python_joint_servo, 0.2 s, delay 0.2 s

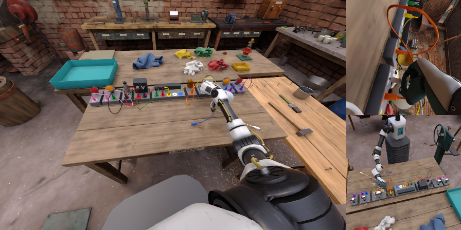R joints 24 40 75 66 -26 -94, 641 -533 870, 74 -51 -44, 63 75 18, 0, tips 17 41 103, 19 53 107, 7 43 64, -10 41 58, -21 41 52. Torso joints 297. Base. Camera 97 -34 1391, 57 -27 -77, -39 -92 3
arm.servo_j([0.424, 0.699, 1.313, 1.153, -0.447, -1.642])
arm.gripper.move(0.000)
arm.move_thumb(0.017, 0.041, 0.103)
arm.move_index(0.019, 0.053, 0.107)
arm.move_middle(0.007, 0.043, 0.064)
arm.move_ring(-0.010, 0.041, 0.058)
arm.move_little(-0.021, 0.041, 0.052)
torso.move(0.297)
base.move(0.000, 0.000, 0.000)

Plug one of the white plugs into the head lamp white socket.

arm.servo_j([0.422, 0.695, 1.277, 1.208, -0.445, -1.700])
arm.gripper.move(0.001)
arm.move_thumb(0.018, 0.038, 0.105)
arm.move_index(0.019, 0.051, 0.107)
arm.move_middle(0.007, 0.044, 0.067)
arm.move_ring(-0.010, 0.041, 0.060)
arm.move_little(-0.022, 0.040, 0.054)
torso.move(0.296)
